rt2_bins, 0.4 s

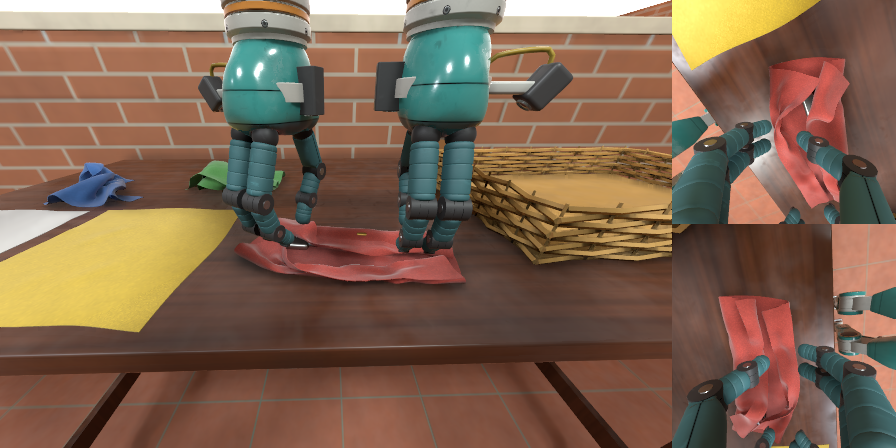R 387 -76 70, 1 0 -100, -100 7 -1, 30, tips 0 -24 145, 12 23 147, -12 23 147. L 403 49 67, 1 0 -100, 88 -48 0, 27, tips 0 22 146, 12 -21 147, -12 -21 147. Base. Head 0 29. Camera 192 0 177, 88 0 -48, 0 -100 0

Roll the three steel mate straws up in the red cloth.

0 128 128 128 128 128 128 194 128 128 128 128 128 128 128 128 128 132 134 125 128 128 71 215 128 126 127 128 130 127 128 131 127 128 128 128 128 128
